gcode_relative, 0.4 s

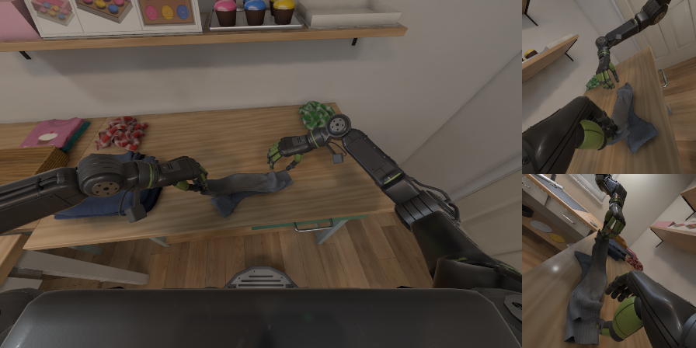R 478 -70 931, -2 30 -95, -5 95 31, 47, tips 15 15 124, 21 78 126, 4 78 125, -13 78 122, -27 80 109. L 360 172 984, 14 -19 -97, -56 80 -24, 0, tips 15 -42 125, 22 -52 126, 2 -50 127, -13 -47 122, -27 -49 109. Base. Head 0 54. Camera 96 1 1421, 58 0 -81, 0 -100 0

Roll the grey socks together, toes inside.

T1 G91 G1 X-0.8 Y-2.5 Z5.5 A-0.1 B0.1 C-1.6 S47.2
